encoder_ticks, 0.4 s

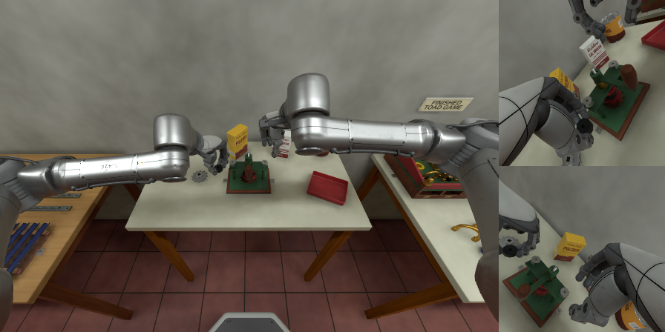R joints 69 49 -62 131 50 -87 76, 580 -64 959, -1 0 -100, 96 29 -1, 38, tips 14 24 134, 26 79 135, 6 78 135, -11 43 71. L joints 56 55 -63 132 41 -73 61, 572 101 881, 1 -1 -100, -89 46 -1, 22, tips 15 -31 134, 25 -69 135, 7 -69 135, -11 -46 60. Torso joints 641. Base. Head 0 46. Camera 136 0 1341, 69 0 -72, 0 -100 0
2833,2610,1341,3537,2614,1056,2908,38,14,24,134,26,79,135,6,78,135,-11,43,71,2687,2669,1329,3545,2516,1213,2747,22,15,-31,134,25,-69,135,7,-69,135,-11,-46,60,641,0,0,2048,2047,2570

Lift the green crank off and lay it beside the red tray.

2856,2514,1308,3464,2571,993,2995,32,14,24,134,26,76,135,6,75,135,-11,43,71,2576,2725,1308,3530,2462,1350,2641,7,15,-49,129,24,-60,132,6,-60,132,-11,-45,61,641,0,0,2048,2048,2570
